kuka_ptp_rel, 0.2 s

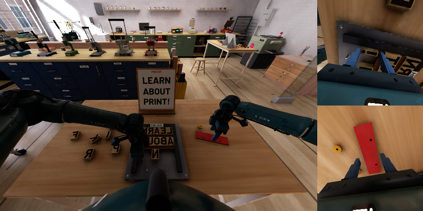R joints 67 57 -81 98 -104 82 -34, 457 -299 45, 0 0 -100, -97 26 0, 59. L joints 86 30 -110 116 -103 72 0, 352 83 39, 0 0 -100, 100 2 0, 55. Torso joints 476. Base. Head 0 40. Camera 115 0 533, 76 0 -64, 0 -100 0

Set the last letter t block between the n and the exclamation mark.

R: PTP_REL {A1 -0.01, A2 -0.08, A3 -0.01, A4 -0.15, A5 0.01, A6 -0.01, A7 -0.07}
L: PTP_REL {A1 0.26, A2 0.06, A3 0.28, A4 -0.22, A5 0.52, A6 0.20, A7 -0.44}
